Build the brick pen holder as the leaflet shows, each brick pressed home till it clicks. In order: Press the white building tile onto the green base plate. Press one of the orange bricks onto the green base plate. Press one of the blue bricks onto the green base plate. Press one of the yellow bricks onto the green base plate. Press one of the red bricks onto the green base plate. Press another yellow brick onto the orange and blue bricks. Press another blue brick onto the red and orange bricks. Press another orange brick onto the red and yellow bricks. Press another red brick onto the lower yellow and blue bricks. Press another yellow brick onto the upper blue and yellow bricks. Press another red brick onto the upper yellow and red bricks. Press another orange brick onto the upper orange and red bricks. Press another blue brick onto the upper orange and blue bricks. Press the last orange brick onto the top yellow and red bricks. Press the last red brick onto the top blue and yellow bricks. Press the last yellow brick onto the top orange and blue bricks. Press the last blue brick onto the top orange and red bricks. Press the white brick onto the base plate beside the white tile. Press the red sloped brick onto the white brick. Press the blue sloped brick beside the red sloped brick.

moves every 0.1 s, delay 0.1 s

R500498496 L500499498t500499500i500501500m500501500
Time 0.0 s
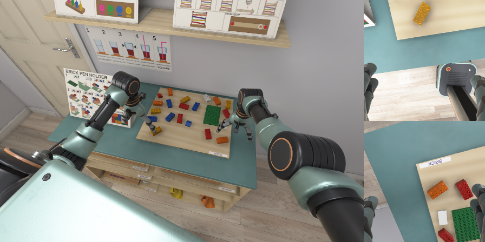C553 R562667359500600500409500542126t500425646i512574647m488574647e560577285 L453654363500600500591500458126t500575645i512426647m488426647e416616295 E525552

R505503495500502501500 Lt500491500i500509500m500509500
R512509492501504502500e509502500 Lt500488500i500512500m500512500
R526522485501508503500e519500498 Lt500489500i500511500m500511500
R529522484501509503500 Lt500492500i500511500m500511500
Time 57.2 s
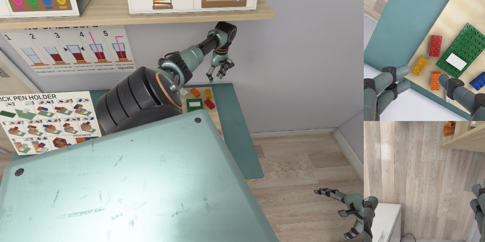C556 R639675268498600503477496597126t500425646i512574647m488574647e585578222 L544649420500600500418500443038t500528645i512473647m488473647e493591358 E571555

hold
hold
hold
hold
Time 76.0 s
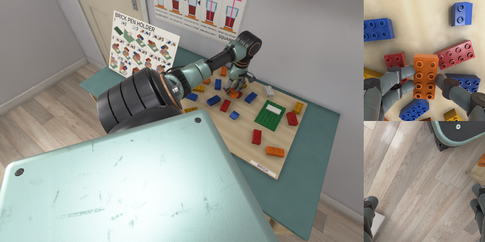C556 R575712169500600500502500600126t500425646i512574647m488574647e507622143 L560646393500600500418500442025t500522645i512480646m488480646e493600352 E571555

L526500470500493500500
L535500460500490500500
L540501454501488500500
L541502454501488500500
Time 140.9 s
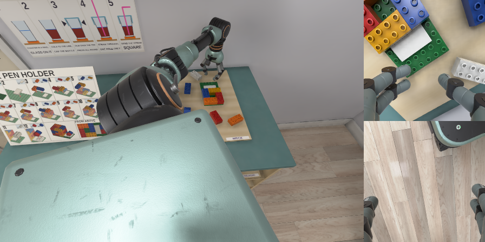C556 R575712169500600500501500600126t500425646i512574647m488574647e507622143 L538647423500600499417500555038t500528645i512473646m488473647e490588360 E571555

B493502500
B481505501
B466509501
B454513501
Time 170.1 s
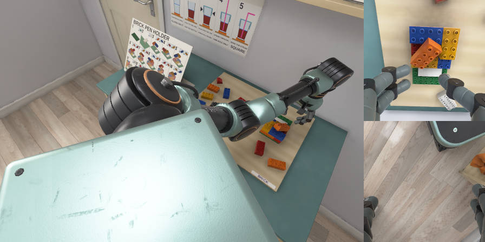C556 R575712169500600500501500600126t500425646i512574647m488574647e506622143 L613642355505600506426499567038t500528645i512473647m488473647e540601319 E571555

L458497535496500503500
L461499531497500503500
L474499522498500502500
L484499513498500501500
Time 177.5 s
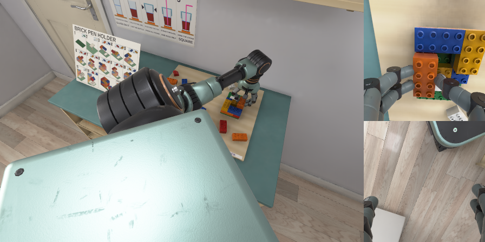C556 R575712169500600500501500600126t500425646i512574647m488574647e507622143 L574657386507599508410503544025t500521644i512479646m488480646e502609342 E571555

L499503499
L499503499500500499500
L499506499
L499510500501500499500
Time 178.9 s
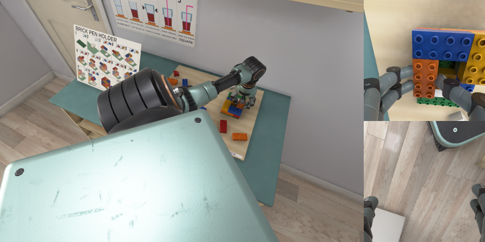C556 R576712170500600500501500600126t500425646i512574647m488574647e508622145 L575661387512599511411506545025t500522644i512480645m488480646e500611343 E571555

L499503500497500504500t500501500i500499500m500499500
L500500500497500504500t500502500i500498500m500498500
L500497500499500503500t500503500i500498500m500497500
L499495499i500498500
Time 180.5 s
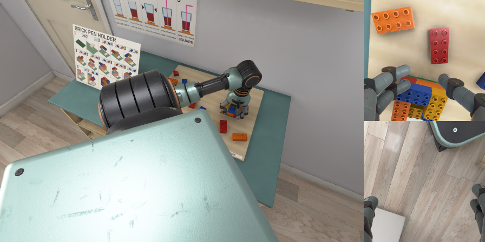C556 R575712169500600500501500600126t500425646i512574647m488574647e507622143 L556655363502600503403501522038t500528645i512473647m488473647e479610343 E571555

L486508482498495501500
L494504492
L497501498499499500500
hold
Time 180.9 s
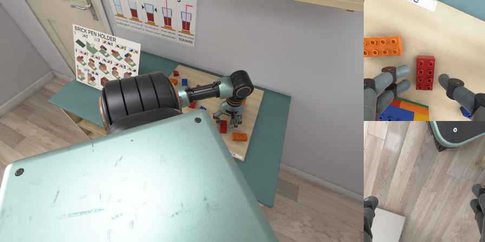C556 R575712169500600500501500600126t500425646i512574647m488574647e507622143 L550658355500600501401500514038t500528645i512473647m488473647e472610341 E571555

hold
hold
L500499499
L500506499
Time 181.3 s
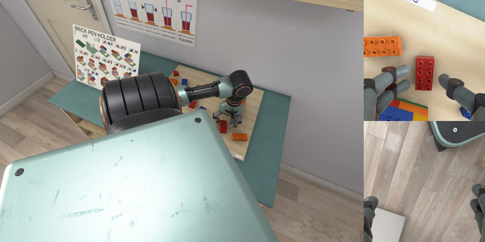C556 R575712169500600500501500600126t500425646i512574647m488574647e507622143 L549658355500600500401500514038t500528645i512473647m488473647e472610342 E571555

L499518499
L499522499t500496500i500506500m500505500
L499517499
L499509500t500496500i500506500m500505500
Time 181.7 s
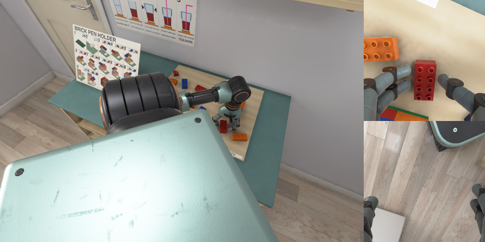C556 R575712169500600500501500600126t500425646i512574647m488574647e507622143 L550665355500600500401500514034t500527645i512475647m488475647e472613338 E571555

Lt500496500i500506500m500505500
Lt500501500i500501500m500505500
Lt500495499i500505498m500504499
L499500499t500482493i500515494m500513495
Lt500470486i500523490m500521491
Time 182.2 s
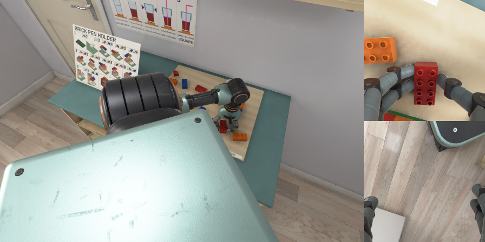C556 R575712169500600500501500600126t500425646i512574647m488574647e507622143 L549667355500600500401500514028t500525645i512479647m488479647e472614337 E571555

Lt500467483i500525489m500524489
Lt500468484m500524490
L500497500i500525490
L500486500t500469485
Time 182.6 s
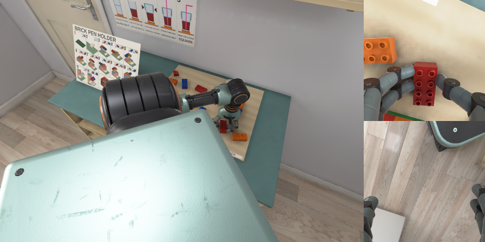C556 R575712169500600500501500600126t500425646i512574647m488574647e507622143 L549667355500600500401500514025t500522644i512480646m488480646e472614337 E571555

L500474501
L503467507500493500500
L507466516500484500500
L515472531500471500500
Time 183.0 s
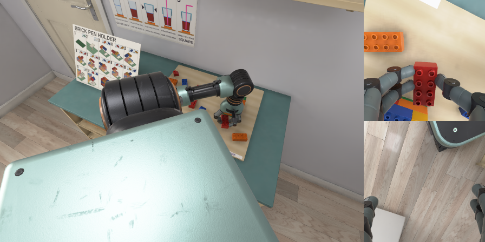C556 R575712169500600500501500600126t500425646i512574647m488574647e507622143 L551657357500600500400500507025t500522644i512480646m488480646e473610342 E571555

L521480545500459500500
L523489549500455500500
L524495550500453500500
L523500549501454500500
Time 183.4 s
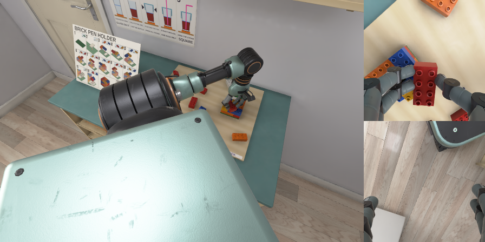C556 R575712169500600500501500600126t500425646i512574647m488574647e507622143 L559649376500600499413500450025t500522644i512480646m488480646e484606347 E571555

L521503545501458500500
L516505534501468500500
L509506520501480500500
L504507509502490499500
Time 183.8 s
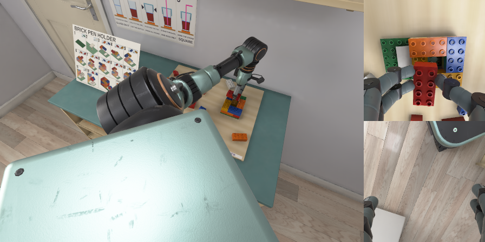C556 R575712169500600500501500600126t500425646i512574647m488574647e507622143 L567651393499600499452498412025t500522644i512480646m488480646e502603348 E571555

L500507502
hold
L499501499
hold
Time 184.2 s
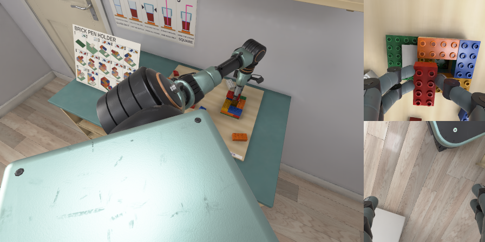C556 R575712169500600500501500600126t500425646i512574647m488574647e507622143 L568654394500600500456500410025t500522644i512480646m488480646e504603348 E571555

hold
L499502499501500500500
L499505499502500500500
L500509498
L500511498
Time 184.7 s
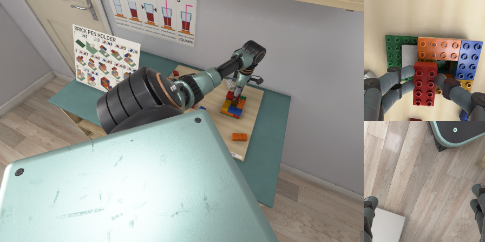C556 R575712169500600500501500600126t500425646i512574647m488574647e507622143 L568655394500600502456502410025t500522644i512480646m488480646e503604347 E571555

L500509498
L500505498
L499503498
L499504498500500499500
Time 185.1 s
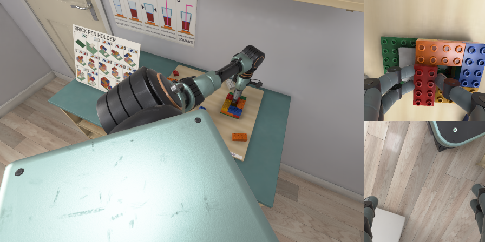C556 R575712169500600500501500600126t500425646i512574647m488574647e507622143 L568659394500600502456502410025t500522644i512480646m488480646e504605346 E571555

L499507499499500497500
L499510500498500496500
L499515500498500495500
L498518500498500494500
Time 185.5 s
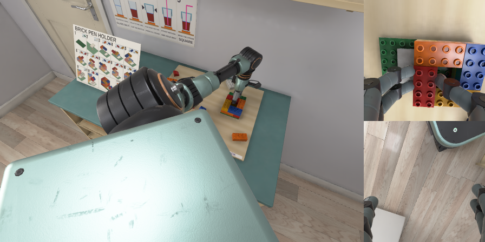C556 R575712170500600500501500600126t500425646i512574647m488574647e507622144 L569661394504600501456503410025t500522644i512480646m488480646e503605347 E571555

L498517500498500493500
L499517500498500494500
L499516500499500497500
hold
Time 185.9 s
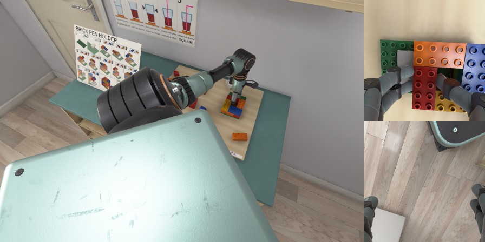C556 R576712170500600500501500600126t500425646i512574647m488574647e508622145 L569662395513599500456506410025t500522644i512480646m488480645e498605349 E571555

hold
L500508500499500505500t500477490i500520493m500519494
L501502500500500509500t500492497i500507498m500507498
L501499499501500510500t500501500i500499500m500499500
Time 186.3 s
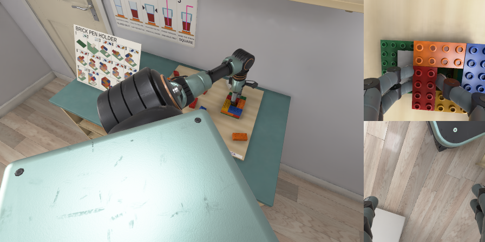C556 R576712170500600500501500600126t500425646i512574647m488574647e508622145 L569662395512599500456506410025t500522644i512480646m488480646e498605348 E571555

L501497499501500508500t500501500i500498500m500498500
L500496499501500505500t500502500i500496500m500497500
L499494499m500497500
L499485499
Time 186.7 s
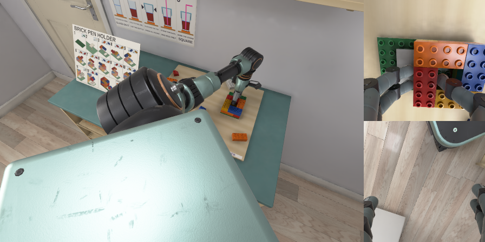C556 R575712169500600500501500600126t500425646i512574647m488574647e507622143 L568661394501600501456502410031t500525644i512477646m488478646e504605345 E571555

L497477500500499500500
L491480503500495500500i500497500m500498500
L481488506499490500500t500502501m500498500
L467495511499481500500m500498500
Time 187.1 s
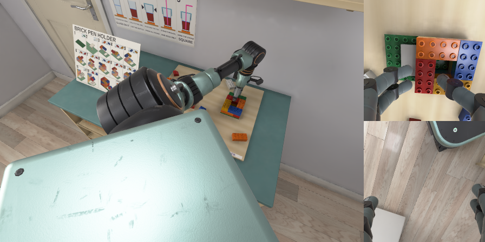C556 R575712169500600500501500600126t500425646i512574647m488574647e507622143 L567654394500600502459502409033t500526644i512475646m488475646e502604347 E571555

L457500515499475500500t500502501
L463503513499479500500m500499501
L477503508499487500500
L490502503499494500500
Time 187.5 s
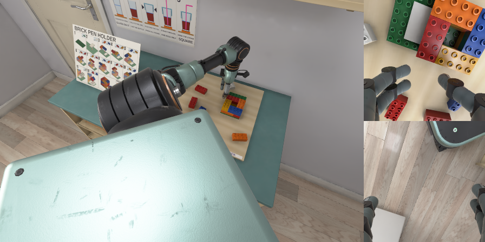C556 R575712169500600500501500600126t500425646i512574647m488574647e507622143 L552654399500600501487501401037t500528645i512473646m488473646e488599353 E571555

hold
L499499499
hold
L499498499
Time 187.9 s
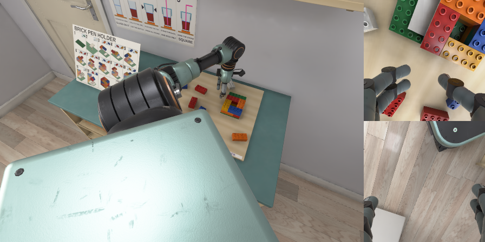C556 R575712169500600500501500600126t500425646i512574647m488574647e507622143 L550655400500600500492500400038t500528645i512473646m488473647e485598354 E571555

R499495499e500496500 L499494499e500496500
R500488499e500488500 L500487499e500488500
R500480499e500481500 L500479499e500481500
R499474499e500478499 L500473499e500477501
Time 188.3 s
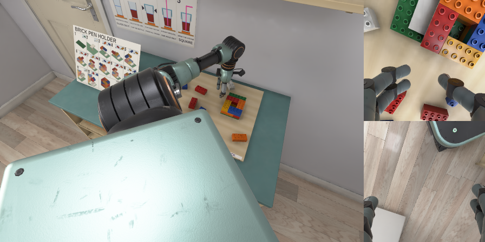C556 R575711169500600500501500600126t500425646i512574647m488574647e507622143 L550654400500600500492500400038t500528645i512473646m488473647e485598354 E571555

R499474499e500478498 L499473499e499477501
R500477499e500479499 L499476499e500479501
R500480500e500480501 L499479499e500480500
R500479500e500479501 L500479499e500480500
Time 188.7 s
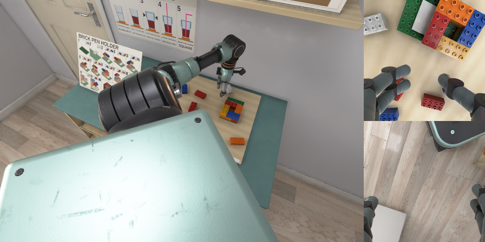C556 R575710169500600500501500600126t500425646i512574647m488574647e507621142 L550653401500600500492500400038t500528645i512473646m488473647e485597354 E571555

R499480500e500480501 L499479499e500480499
R499482499e500480501 L499481499e500481499
R499488499e501483504 L499487499e501484498
hold
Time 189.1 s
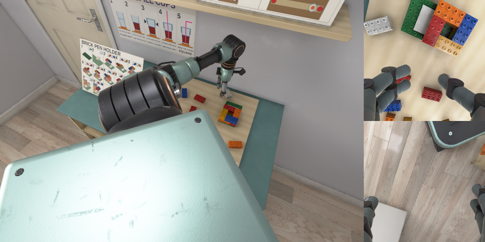C556 R575710169500600500501500600126t500425646i512574647m488574647e507621142 L550653401500600500492500400038t500528645i512473646m488473647e485598354 E571555

hold
hold
hold
L499497499
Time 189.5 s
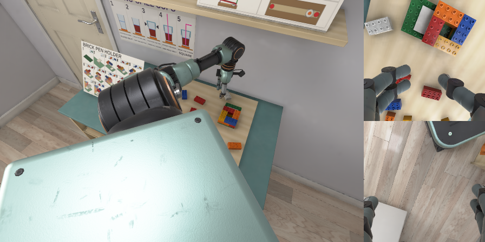C556 R575712169500600500501500600126t500425646i512574647m488574647e507622143 L550655400500600500492500400038t500528645i512473646m488473647e486598354 E571555

L496500499
L488504502
L475509506
L457513510
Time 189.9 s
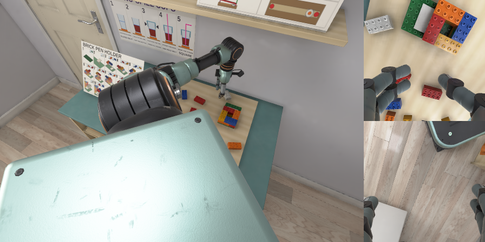C556 R575712169500600500501500600126t500425646i512574647m488574647e507622143 L548656401500600500492500400038t500528645i512473646m488473647e483598354 E571555

L446516513
L442517514
L442518514500499499500
L443519514
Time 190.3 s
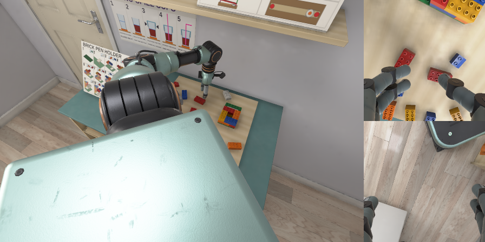C556 R575712169500600500501500600126t500425646i512574647m488574647e507622143 L527663406500600500492500400038t500528645i512473646m488473647e467587358 E571555

L443520514
L442519514
L442518514
L443517514
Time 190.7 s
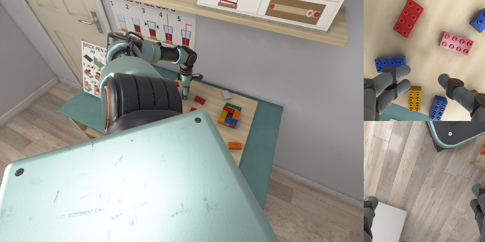C556 R575712169500600500501500600126t500425646i512574647m488574647e507622143 L503672413501600500493500400038t500528645i512473646m488473647e458573361 E571555

L450516513
L465513508
L480509503
L492504501501500501500
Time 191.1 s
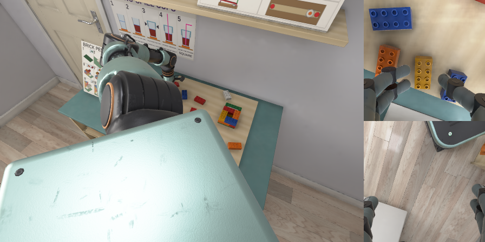C556 R576712169500600500501500600126t500425646i512574647m488574647e508622143 L483679418501600500493500400038t500528645i512473646m488473647e455576359 E571555

L498500499
hold
hold
L499511500
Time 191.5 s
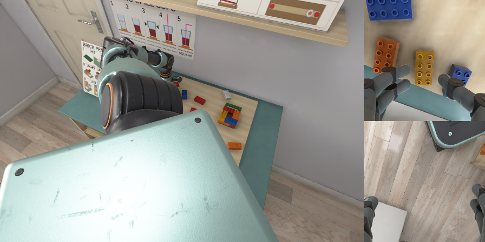C556 R575712169500600500501500600126t500425646i512574647m488574647e507622143 L480681419500600500493500400038t500528645i512473646m488473647e454577358 E571555

L499522500t500496500i500503500m500505499
L500523498i500504500
L500513499t500496500m500506499
L500506499t500496500i500504500m500504500
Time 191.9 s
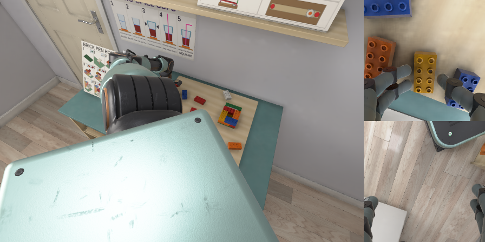C556 R576712169500600500501500600126t500425646i512574647m488574647e508622143 L480688419500600500493500400033t500525645i512475646m488476646e458587355 E571555

Lt500501500i500504500m500504500
Lt500501500i500504500m500499500
Lt500494498i500503499m500504499
L500499499t500480493i500511496m500513496
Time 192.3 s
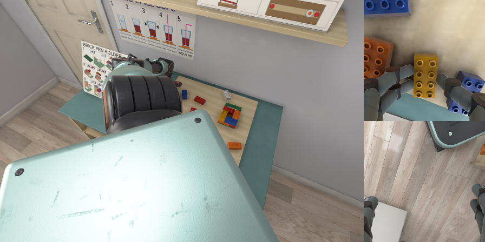C556 R575712169500600500501500600126t500425646i512574647m488574647e507622143 L480689419500600500493500400030t500525645i512478646m488478647e459589354 E571555

Lt500469486i500520492m500522491
L500497499t500468484i500524490m500525490
L500492499t500469484i500525490m500526489
L501486499
